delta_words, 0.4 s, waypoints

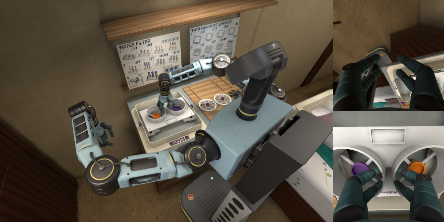R -44 723 720, -1 100 0, -92 -1 -39, 21, tips 18 -18 129, 19 19 130, -19 19 130, -19 -18 130. L -334 651 443, 18 98 2, -10 0 100, 33, tips 18 25 131, 19 -25 131, -19 -25 131, -19 25 131. Base. Camera 828, -4 72 70, 100 6 0

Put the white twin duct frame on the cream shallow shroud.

R down 11 tipleft 1 close 15t500518492i500469483m500470484r500529484 L right 0 close 1i500500500m500500500r500500500 B500500500
